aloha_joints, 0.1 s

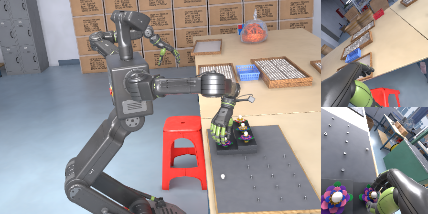R joints 99 42 -117 102 -78 104 15, 381 -277 64, 0 0 -100, -74 -67 0, 34, tips 14 23 125, 21 72 125, 4 71 125, -13 72 122, -27 74 110. L joints 60 121 -49 124 104 -57 11, 314 456 253, 0 0 -100, -100 0 0, 96, tips 15 12 123, 21 -106 124, 4 -106 125, -13 -107 122, -28 -104 102. Torso joints 346. Base. Camera -153 -1725 815, 17 92 -35, 97 -21 -9
[1.042, 2.105, -0.853, 2.163, 1.810, -0.992, 0.196, 1.00, 0.015, 0.012, 0.123, 0.021, -0.106, 0.124, 0.004, -0.106, 0.125, -0.013, -0.107, 0.122, -0.028, -0.104, 0.102, 1.721, 0.726, -2.040, 1.775, -1.359, 1.815, 0.268, 0.35, 0.014, 0.023, 0.125, 0.021, 0.072, 0.125, 0.004, 0.071, 0.125, -0.013, 0.072, 0.122, -0.027, 0.074, 0.110, 0.346, 0.000, 0.000, 0.000]

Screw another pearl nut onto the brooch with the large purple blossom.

[1.042, 2.105, -0.853, 2.163, 1.810, -0.992, 0.196, 1.00, 0.015, 0.012, 0.123, 0.021, -0.106, 0.124, 0.004, -0.106, 0.125, -0.013, -0.107, 0.122, -0.028, -0.104, 0.102, 1.722, 0.727, -2.040, 1.776, -1.360, 1.815, 0.267, 0.28, 0.015, 0.030, 0.125, 0.021, 0.068, 0.125, 0.004, 0.066, 0.125, -0.013, 0.067, 0.122, -0.027, 0.068, 0.110, 0.346, 0.000, 0.000, 0.000]
